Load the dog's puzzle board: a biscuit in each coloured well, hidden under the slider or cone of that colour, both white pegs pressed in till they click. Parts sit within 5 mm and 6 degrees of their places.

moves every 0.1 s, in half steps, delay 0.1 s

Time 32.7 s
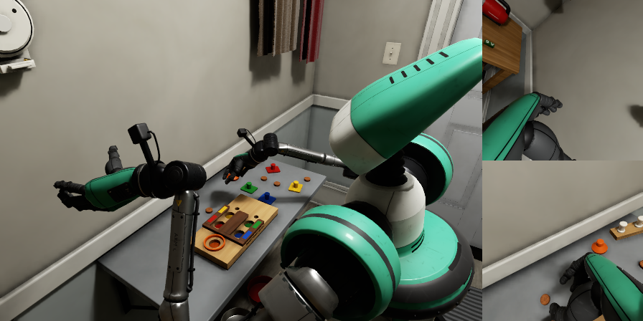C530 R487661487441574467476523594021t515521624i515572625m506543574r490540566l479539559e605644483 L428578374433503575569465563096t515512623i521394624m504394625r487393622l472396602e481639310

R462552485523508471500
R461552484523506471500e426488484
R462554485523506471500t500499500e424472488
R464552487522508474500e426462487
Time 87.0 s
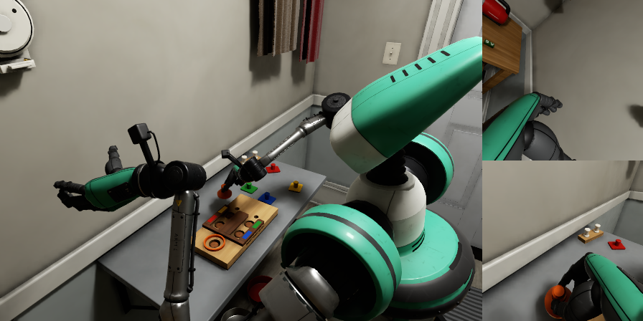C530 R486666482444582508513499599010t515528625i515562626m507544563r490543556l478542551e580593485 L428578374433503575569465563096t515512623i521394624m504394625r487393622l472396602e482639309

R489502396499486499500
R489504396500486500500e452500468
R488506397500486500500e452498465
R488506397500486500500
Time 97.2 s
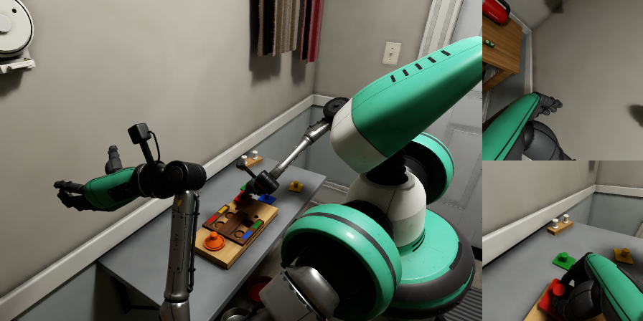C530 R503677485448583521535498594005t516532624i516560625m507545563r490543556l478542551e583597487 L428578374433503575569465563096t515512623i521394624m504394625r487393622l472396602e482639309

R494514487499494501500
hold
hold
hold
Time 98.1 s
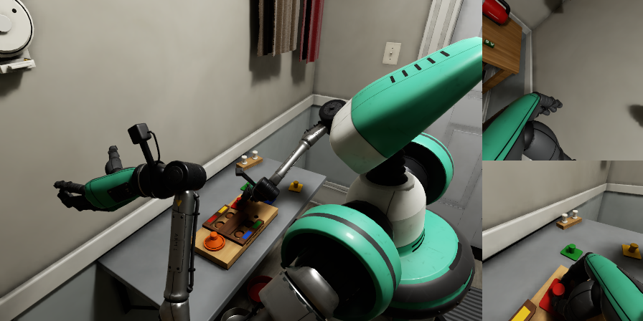C530 R500680480446583517529499596005t516532624i516560625m507545563r490543556l478542551e580599486 L429578374434503575569465563096t515512623i521394624m504394625r487393622l472396602e482639309

R493500490
R493500490
R493500490
R493500490
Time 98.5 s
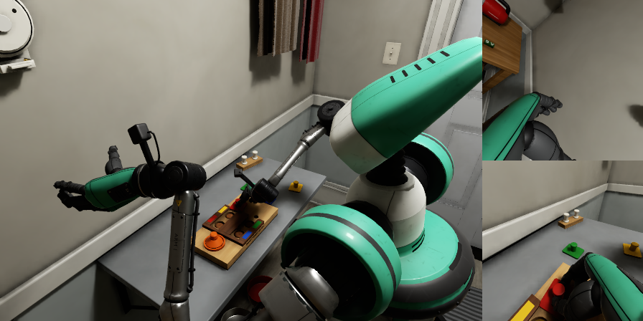C530 R499680478446583517528499596005t516532624i516560625m507545563r490543556l478542551e578599485 L428578374433503575569465563096t515512623i521394624m504394625r487393622l472396602e482639309

R493500495
R494500500
R494500497500504500500
R496500493500508500500
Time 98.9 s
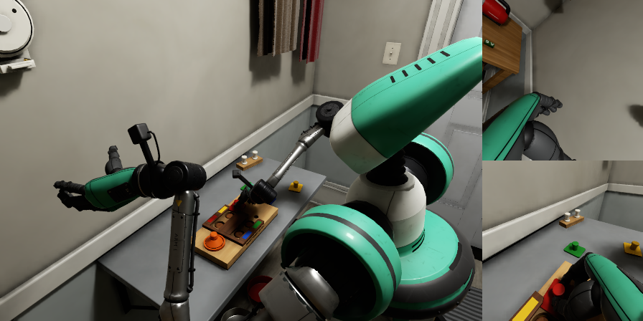C530 R498680477446583517528499596005t516532624i516560625m507545563r490543556l478542551e577599484 L428578374433503575569465563096t515512623i521394624m504394625r487393622l472396602e482639309

R498500489500512500500
R498500489500512500500
R499500490500514500500
R499500490500514500500
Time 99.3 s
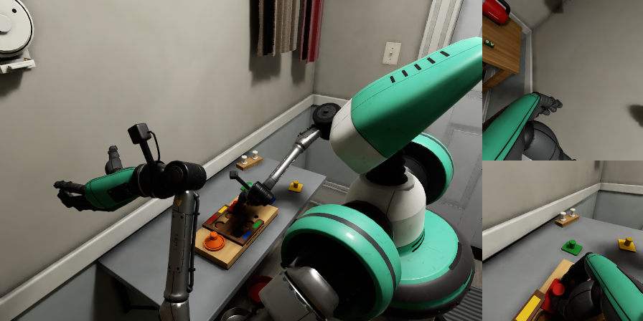C530 R497680475448583521535499594005t516532624i516560625m507545563r490543556l478542551e574601483 L428578374433503575569465563096t515512623i521394624m504394625r487393622l472396602e482639309

hold
R500500497
hold
hold
R492498488500502500500
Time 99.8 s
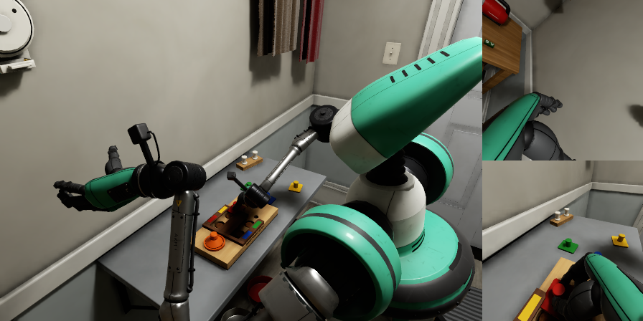C530 R497680474449583524541499591005t516532624i516560625m507545563r490543556l478542551e571602481 L428578374433503575569465563096t515512623i521394624m504394625r487393622l472396602e482639309

R481498474
R473498462
R472498458
R471500456
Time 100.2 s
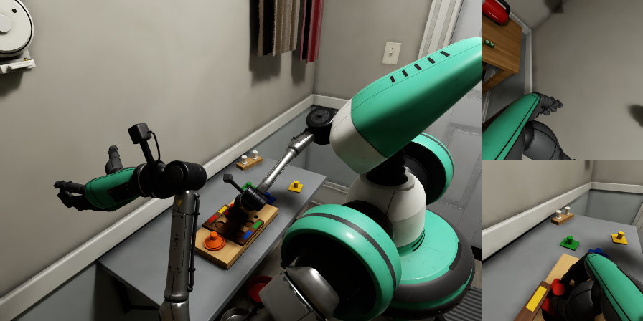C530 R494680469449583524542499591005t516532624i516560625m507545563r490543556l478542551e567603478 L428578374433503575569465563096t515512623i521394624m504394625r487393622l472396602e482639309

R471500456
R472498458
R472498458
R475500461
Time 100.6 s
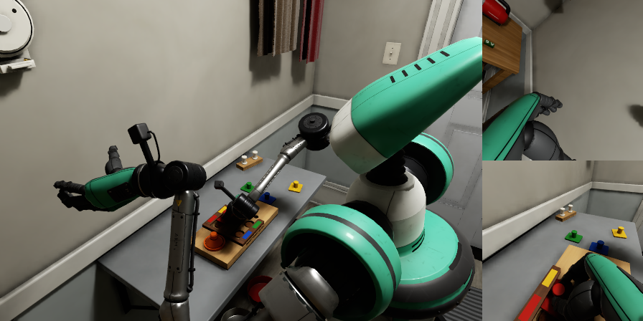C530 R488680460449583525542499591005t516532624i516560625m507545563r490543556l478542551e560605472 L428578374433503575569465563096t515512623i521394624m504394625r487393622l472396602e482639309

R479500468
R487498482
hold
hold
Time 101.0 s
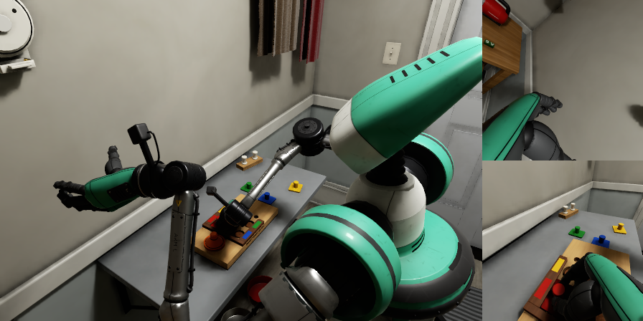C530 R483680453449583524542499591005t516532624i516560625m507545563r490543556l478542551e555607467 L428578374433503575569465563096t515512623i521394624m504394625r487393622l472396602e481639309

hold
R501500499t500505499i501494499
Rt500499500i500499500
Ri500501500
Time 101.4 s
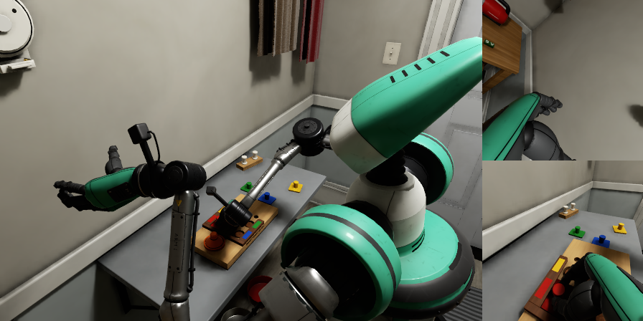C530 R483680453449583524542499591006t516532624i516560625m507545563r490543556l478542551e555606467 L428578374433503575569465563096t515512623i521394624m504394625r487393622l472396602e482639309

Rt500499500i500502500
Rt500498500
Rt500497500i499503500
Rt500495500i499506500m500499504r500498504l501498502
Rl501498503
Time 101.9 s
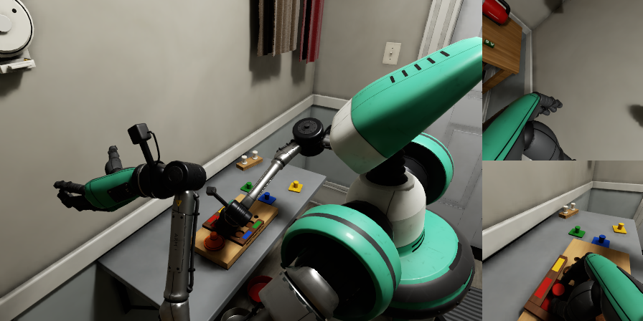C530 R483680453449583524542499591010t515529624i516563626m507545563r490543556l478542551e555607467 L428578374433503575569465563096t515512623i521394624m504394625r487393622l472396602e482639309

Rm500498505r500498507l500498506
Rm499500506
Rr500499504l500499503
Rm500501504r500500502l500500502
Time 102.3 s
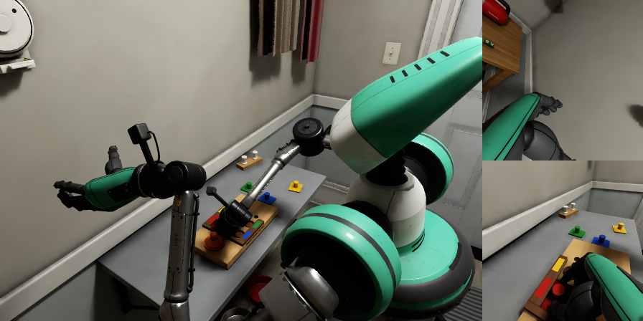C530 R483680453449583524542499591015t515525624i515568626m507543568r490541561l478539556e555607467 L428578374433503575569465563096t515512623i521394624m504394625r487393622l472396602e482639309

R500488500t500498500i500502499r500500502
R501466501m500500502r500500502l501500502
R516454512500502500500i500501500m500500502
R544460533499508499500
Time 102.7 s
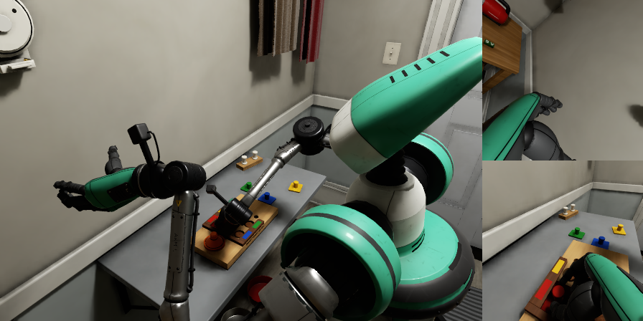C530 R483677453449583524542499591018t515524624i515570625m507544573r490540565l478539559e556605467 L428578374434503575569465563096t515512623i521394624m504394625r487393622l472396602e482639309

R566472551499512499500
R576482560499514499500
R582488563499514499500
R583492565499514499500
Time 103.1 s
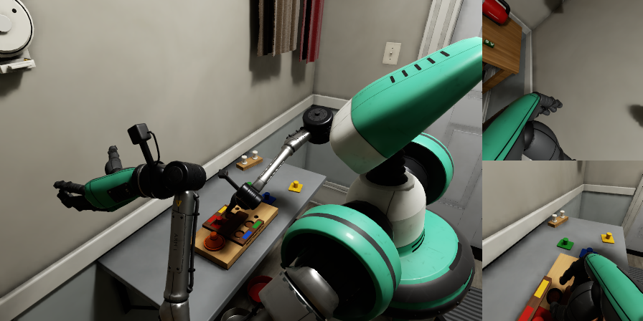C530 R495670463451583527548499588019t515523624i515570626m507543574r490540566l479539560e565600476 L428578374434503575569465563096t515512623i521394624m504394625r487393622l472396602e482639309

R583494565500514497500
R582498563500514497500
R582498563499516499500
R582500563499516499500
